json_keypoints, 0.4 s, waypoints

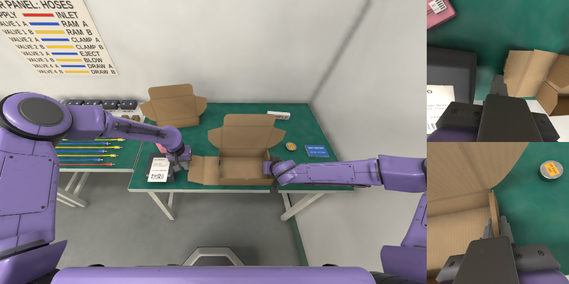R 520 -252 29, 63 0 -78, -1 -100 0, 13. L 504 123 39, 0 -17 -98, -1 -98 17, 0. Base. Head 0 52. Camera 124 2 699, 62 0 -79, 0 -100 0
{"right": {"points": [444.0, -251.3, 121.8, 519.6, -235.1, 28.5, 519.4, -268.4, 28.5]}, "left": {"points": [504.4, 144.0, 157.6, 503.8, 113.4, 41.1, 504.0, 133.1, 37.6]}, "base": [0.0, 0.0, 0.000], "head": [-0.001, 0.906]}

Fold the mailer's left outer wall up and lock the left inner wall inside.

{"right": {"points": [444.6, -252.9, 116.9, 522.0, -243.1, 25.1, 521.8, -263.5, 25.1]}, "left": {"points": [505.2, 140.8, 172.7, 504.2, 75.0, 71.8, 504.4, 92.6, 62.3]}, "head": [-0.002, 0.904]}
